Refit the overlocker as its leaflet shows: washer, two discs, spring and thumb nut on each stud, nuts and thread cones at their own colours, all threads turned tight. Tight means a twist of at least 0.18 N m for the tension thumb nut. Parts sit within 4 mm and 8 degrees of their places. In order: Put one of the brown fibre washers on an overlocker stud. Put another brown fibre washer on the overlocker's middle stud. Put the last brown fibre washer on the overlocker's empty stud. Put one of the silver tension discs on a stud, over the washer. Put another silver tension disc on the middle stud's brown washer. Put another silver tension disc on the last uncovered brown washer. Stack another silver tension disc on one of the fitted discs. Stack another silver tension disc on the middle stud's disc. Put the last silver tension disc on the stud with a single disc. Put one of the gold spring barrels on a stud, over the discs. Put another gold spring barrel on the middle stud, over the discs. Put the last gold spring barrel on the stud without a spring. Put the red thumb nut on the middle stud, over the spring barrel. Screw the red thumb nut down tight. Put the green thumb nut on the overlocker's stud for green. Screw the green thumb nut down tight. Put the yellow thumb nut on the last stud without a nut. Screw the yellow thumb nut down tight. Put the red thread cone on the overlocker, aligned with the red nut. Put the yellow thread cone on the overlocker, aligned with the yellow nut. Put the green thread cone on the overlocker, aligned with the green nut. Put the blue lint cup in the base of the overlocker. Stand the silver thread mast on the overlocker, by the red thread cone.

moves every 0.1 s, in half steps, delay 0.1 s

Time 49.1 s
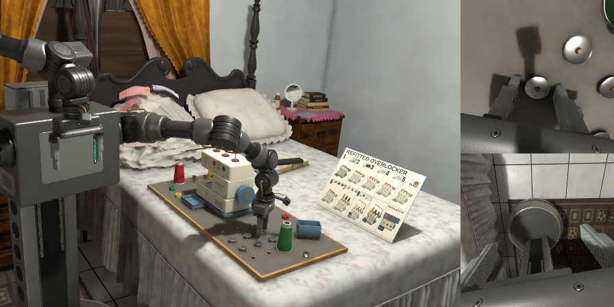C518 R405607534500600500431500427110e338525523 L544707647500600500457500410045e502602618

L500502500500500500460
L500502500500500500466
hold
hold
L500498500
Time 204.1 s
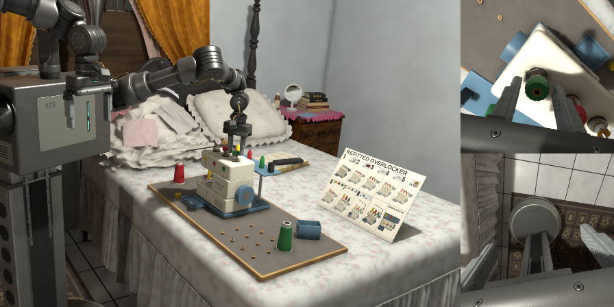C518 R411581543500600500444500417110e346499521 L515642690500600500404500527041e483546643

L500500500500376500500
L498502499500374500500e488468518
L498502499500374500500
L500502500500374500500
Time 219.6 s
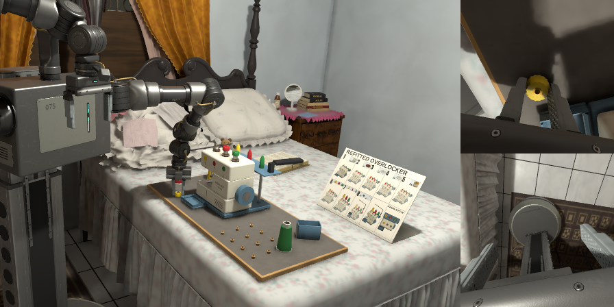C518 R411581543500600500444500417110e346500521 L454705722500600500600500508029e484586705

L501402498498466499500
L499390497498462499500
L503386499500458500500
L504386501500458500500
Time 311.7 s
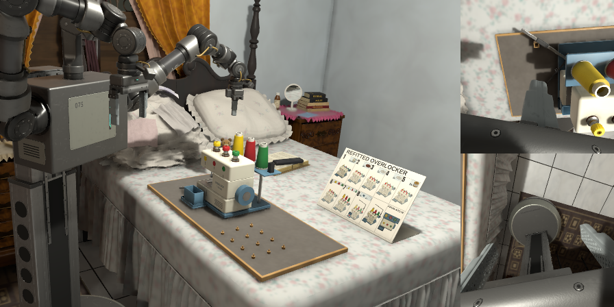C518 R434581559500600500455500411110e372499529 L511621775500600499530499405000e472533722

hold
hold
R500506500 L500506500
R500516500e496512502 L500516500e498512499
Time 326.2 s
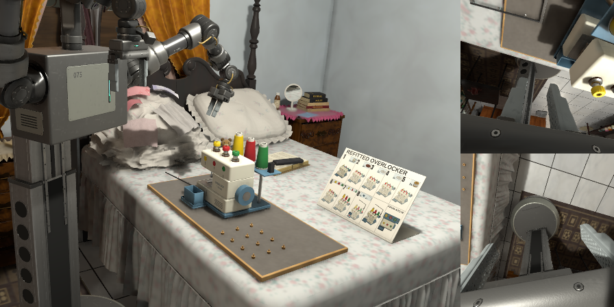C518 R434558559500600500455500411110e372476529 L484621765467589470565499424028e473524733

hold
hold
B500500494
B500500482
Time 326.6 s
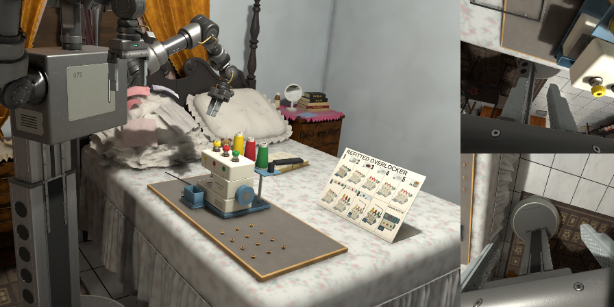C518 R433558559500600500455500411110e372476529 L484621765467589470565499424028e474524732

B500500467
L502500494 B500500454
B500500443
R498502496 L502500494 B500500434
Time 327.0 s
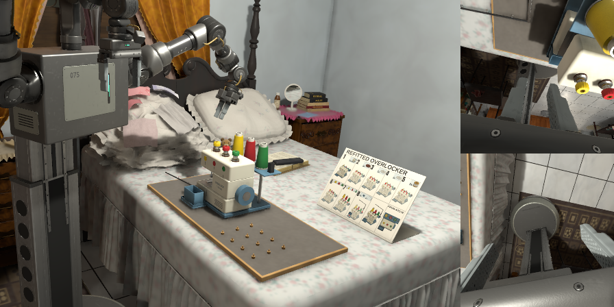C518 R427558553500600500447500415110e364476529 L496621754464589473558498419028e482524723

R497502498 B500500429
B500500427
B500500427
B500500431
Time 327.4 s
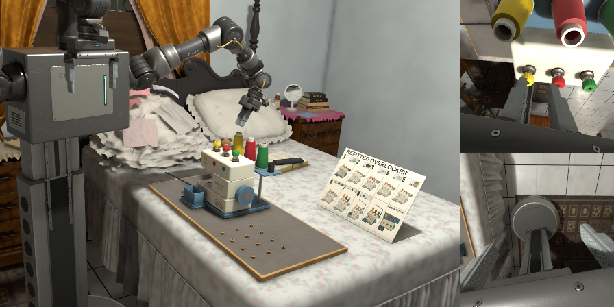C518 R411558541500600500431500428110e344476531 L519621723460589481540498408028e500524696

B500500439
B500500449
B500500462
L499502504 B500500476
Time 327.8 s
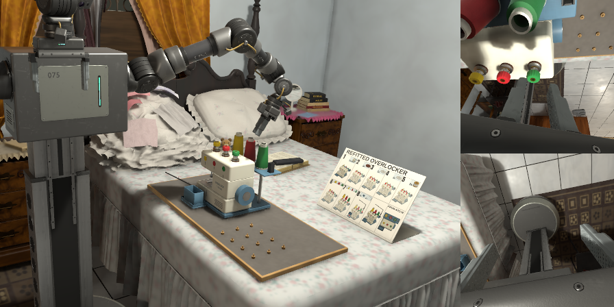C518 R394558534500600500419500442110e326476536 L535621692457589489522499402028e511524669

B500500490
R503502502 L498502506
L499504504
hold
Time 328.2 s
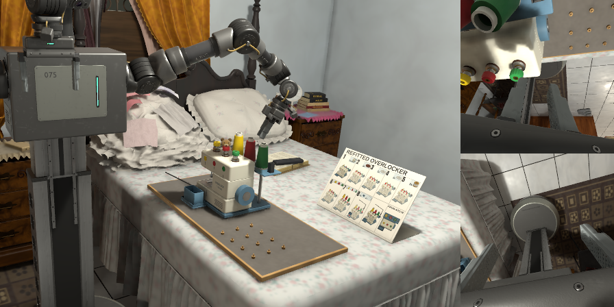C518 R390558533500600500416500446110e322476538 L537621685456589491518499402028e512524663

hold
R498502499
hold
hold
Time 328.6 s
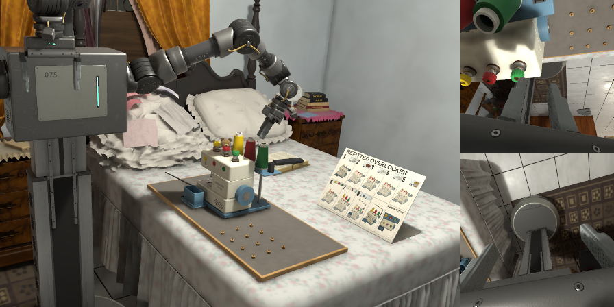C518 R391558533500600500416500445110e323476538 L537621685456589491518499402028e512524663

hold
B503500500
B511500500
B522500500
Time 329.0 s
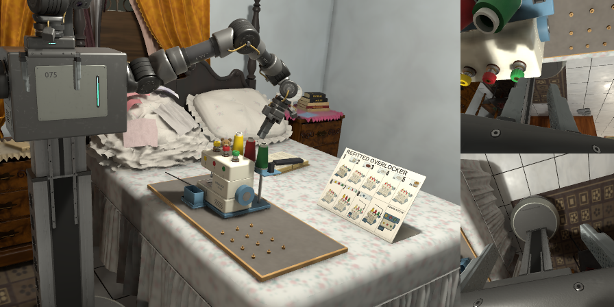C518 R391557532500600500416500445110e324476536 L538621684456589490518498402028e513524662

B534500500
B545500500
B553500500
B559500500
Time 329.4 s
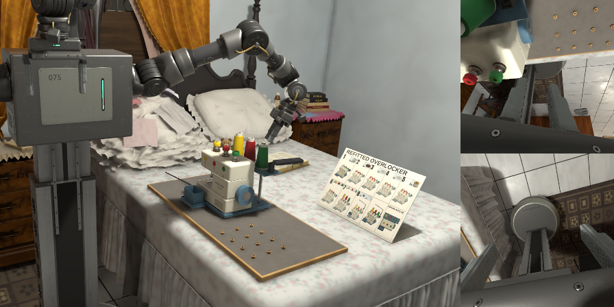C518 R401558516500600500416500446110e334476521 L548621668456589491518498402028e523524646

B563500500
B566500500
B566500500
B562500500
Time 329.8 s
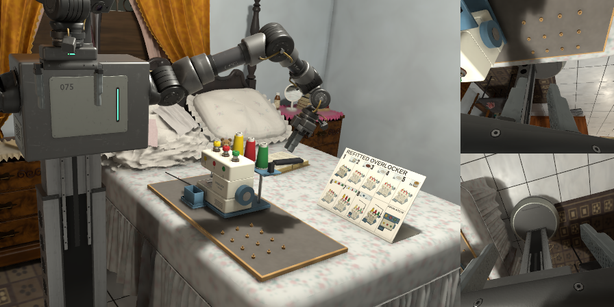C518 R416559493499600501416500446110e343476504 L563622646456589491518499402028e534524629

B558500500
B552500500
B543500500
B533500500
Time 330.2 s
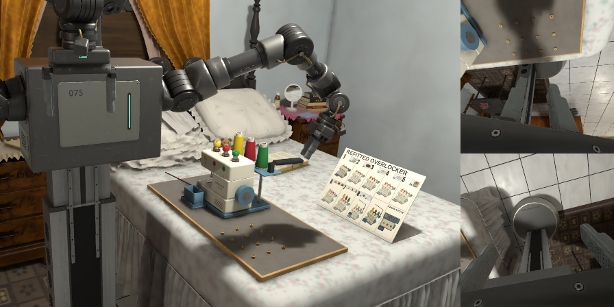C518 R429558475500600500416500445110e356475484 L575621627456589491518499402028e548524609

B521500501
hold
B500500503
B499500512
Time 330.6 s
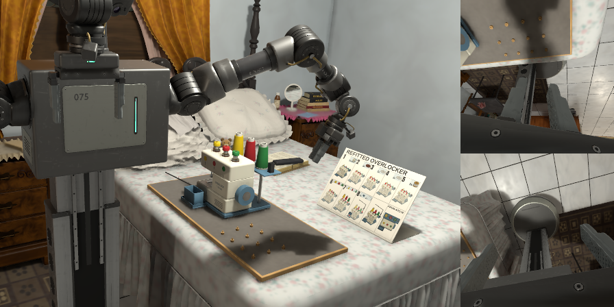C518 R433558469500600500417500445110e362475475 L579621622456589491518499402028e553524601

B499500525
L501504498 B500500537
R504504501 L502504501 B501500548
L498502506 B499500559
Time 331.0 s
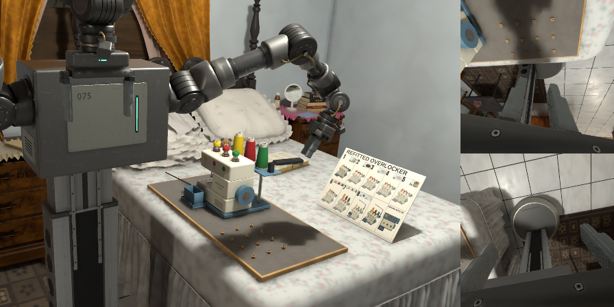C518 R440558470500600500421500439110e367475473 L574621635457589488526499403028e551524610

B498500567
R494498513 B499500571
L494502505 B501500575
B501500578
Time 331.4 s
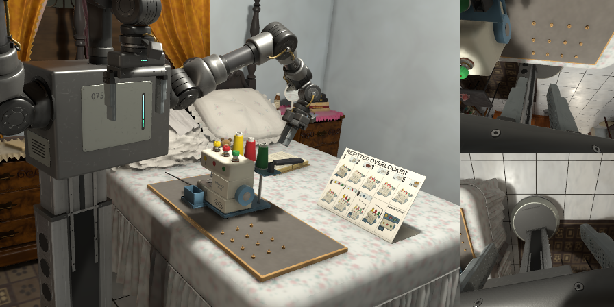C518 R459558483500600500437500422110e391475467 L551621673461589477547498412028e534524645

R502504497 B501500579
B501500580
L495500504 B501500578
B500500574
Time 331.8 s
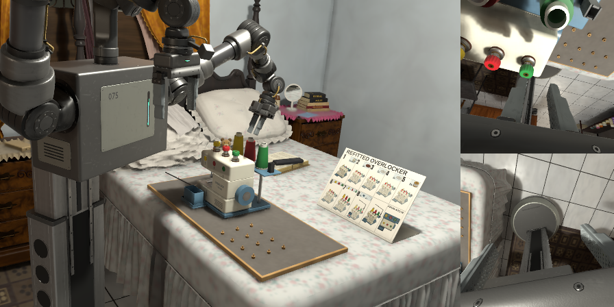C518 R478558497500600500457500410110e414475466 L522621704467589469567499425028e511524673

B500500571
B500500565
B500500556
R497502498 B500500547
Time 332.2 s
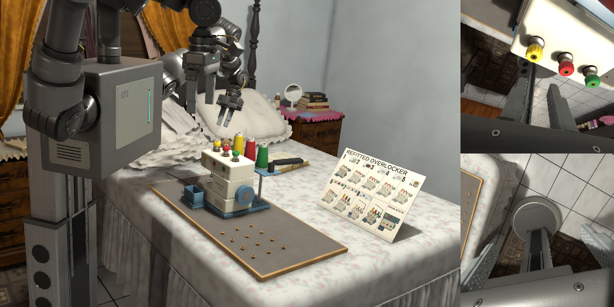C518 R489558513500600500476500403110e432475470 L492621724474589463580498440028e487524691

L498502499 B500500538
B500500527
L499500497 B500500516
R495502497 L502500497
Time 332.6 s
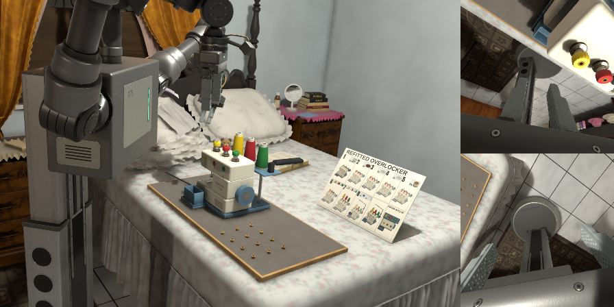C518 R492558520500600500484500401110e440475472 L477622731478589461585498447028e476524698

hold
hold
R497502501
hold
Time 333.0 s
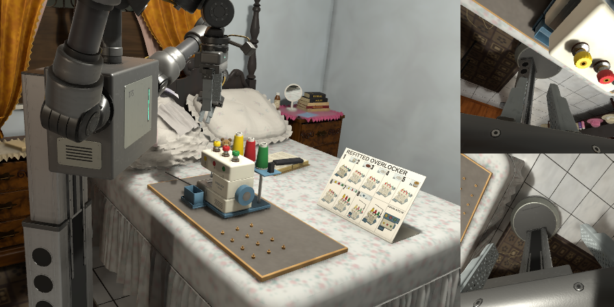C518 R492558520500600500484500401110e440475472 L478621731477589461585499447028e476524698

hold
hold
hold
L497480501509502494500
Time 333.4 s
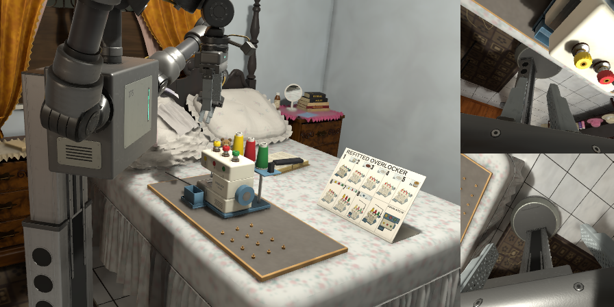C518 R492558520500600500484500401110e440475472 L478621731477589461585499447028e476524698

R496502499 L497464505518504488500
L498464511524504483500
L493480514528504480500
L488514521530506477500
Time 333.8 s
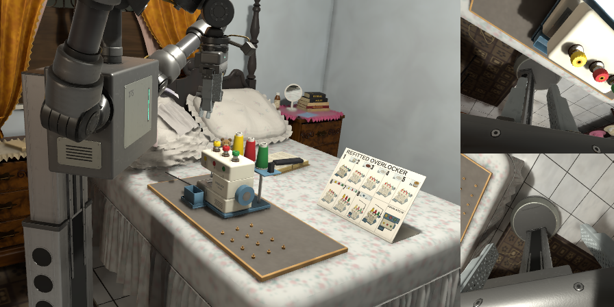C518 R492558519500600500484500401110e440475472 L478615733486596476583498445028e479515691

L484546530530506477500
L481574535530506477500
L480588537531506475500
L478592536531508475500
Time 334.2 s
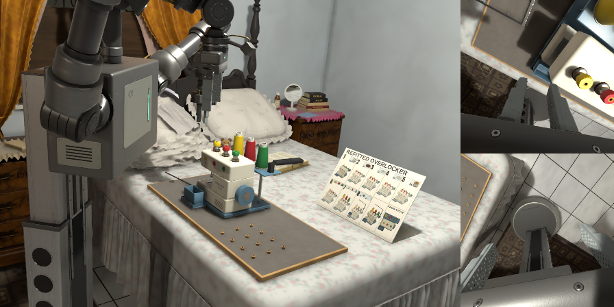C518 R492558520500600500484500401110e440475472 L475626738500600495581497441028e481517690

L477592533531508475500
L477592533530506474500
L480592532530506474500e464558548
L483594532531506473500e455566552
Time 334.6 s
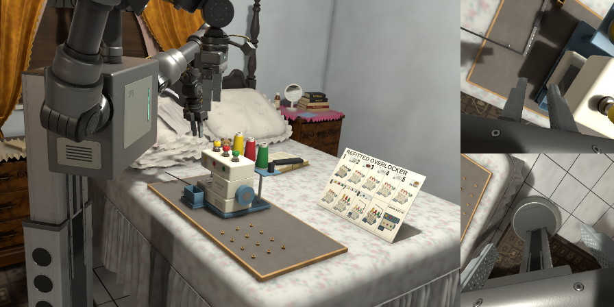C518 R492558519500600500484500401110e440475472 L471644745517597515577497436028e479528698

L485592529529506472500
L487592523529506472500
L492592519529508472500
L495594514529508472500
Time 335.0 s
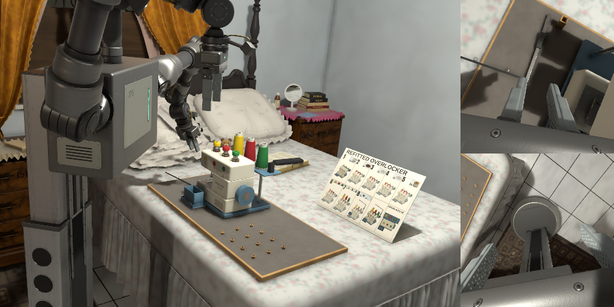C518 R492558520500600500484500401110e440475472 L469664751537586534572496431028e463549712

L498594511529506472500
L502594508528506470500
L504594508528508470500
L505594503528508470500
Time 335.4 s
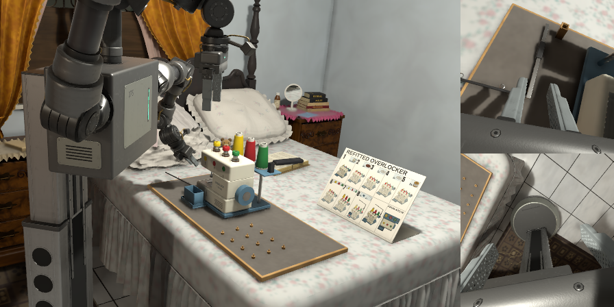C518 R492558520500600500484500401110e440475472 L469680753552572546569496427028e448566717

L503590502526506472500
L503578499520506478500
L503560499513504485500
L503536499
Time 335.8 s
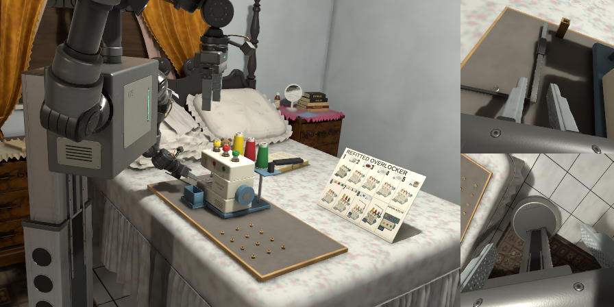C518 R492558520500600500484500401110e440475472 L470698753565554553565497424028e426600711

hold
L500504500
hold
hold
hold
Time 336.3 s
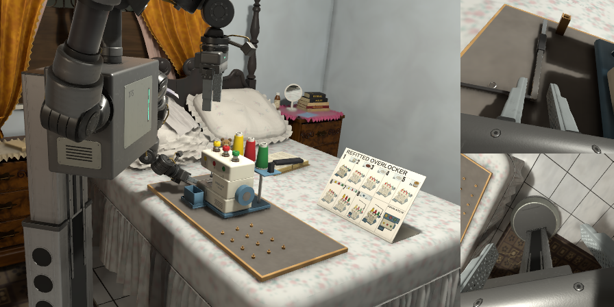C518 R492558520500600500484500401110e440475472 L470700753566553554565497424028e425603709

hold
L497502501
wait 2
L516516516498500499500
L533530530
L540534534
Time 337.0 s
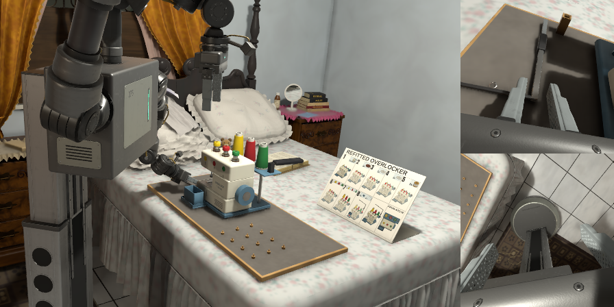C518 R492558519500600500484500401110e440475472 L472702755566553553564497424028e426606708

L532528527
L519518515
hold
hold
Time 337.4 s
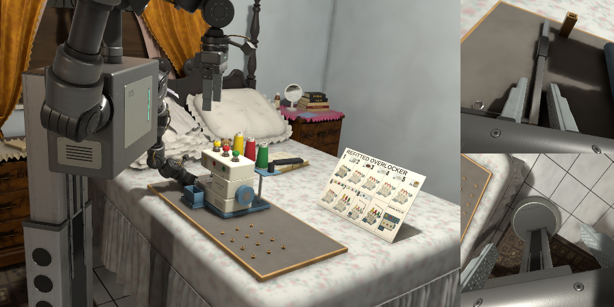C518 R493558520500600500484500401110e440475472 L478706760566553553564496424028e427610705

L497502501500500500472
hold
hold
hold
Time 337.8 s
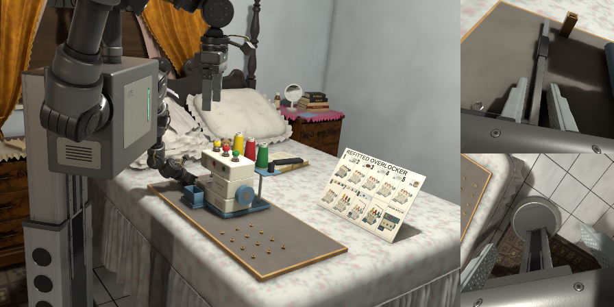C518 R492558520500600500484500401110e440475472 L478706760566553553564496424019e427611705

hold
hold
L497496501
L498472499
